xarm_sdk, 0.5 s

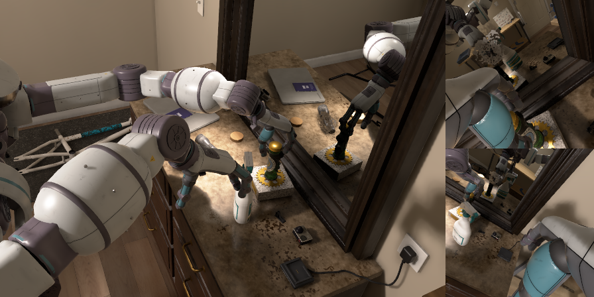R 579 -386 1323, 0 0 -100, 100 0 0, 119, tips 21 -14 152, 30 130 154, 6 130 155. L 933 -83 1105, 3 -1 -100, -100 7 -4, 58, tips 21 -20 154, 30 -95 154, 7 -102 155. Base. Camera 315 -1003 2052, 32 68 -66, 93 -38 5
right.set_servo_cartesian([578.6, -385.9, 1323.2, -179.9, 0.0, 90.0])
right.set_gripper_position(850)
right.move_thumb(21.3, -13.6, 151.9)
right.move_index(30.0, 129.6, 153.6)
right.move_middle(5.7, 130.3, 154.5)
left.set_servo_cartesian([932.9, -82.8, 1105.5, -178.0, -0.2, -93.8])
left.set_gripper_position(415)
left.move_thumb(20.9, -20.2, 153.5)
left.move_index(29.6, -95.2, 154.2)
left.move_middle(7.0, -102.0, 155.2)
base.move(0.0, 0.0, 0.0)

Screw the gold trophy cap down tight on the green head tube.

right.set_servo_cartesian([577.7, -383.7, 1324.3, -180.0, 0.0, 90.0])
left.set_servo_cartesian([932.5, -75.7, 1104.1, -178.0, 0.8, -91.1])
left.set_gripper_position(307)
left.move_thumb(21.0, -20.3, 153.5)
left.move_index(29.6, -94.9, 154.2)
left.move_middle(4.7, -87.1, 152.7)
base.move(0.0, 0.3, 0.1)
